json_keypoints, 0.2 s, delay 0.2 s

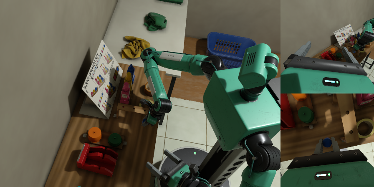R 424 -195 136, 32 -17 -93, -48 -88 0, 29. L 497 154 444, 52 -85 -13, -82 -44 -38, 110. Camera 766 530 1426, -23 -57 -79, -96 25 9
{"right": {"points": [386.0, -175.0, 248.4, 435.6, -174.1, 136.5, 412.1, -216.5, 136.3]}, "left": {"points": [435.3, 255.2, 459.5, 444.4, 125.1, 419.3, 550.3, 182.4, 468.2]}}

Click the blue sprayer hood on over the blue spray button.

{"right": {"points": [418.7, -236.5, 311.6, 459.2, -252.0, 199.3, 448.0, -268.5, 199.3]}, "left": {"points": [434.6, 254.5, 460.0, 443.7, 124.4, 419.7, 549.6, 181.6, 468.6]}}
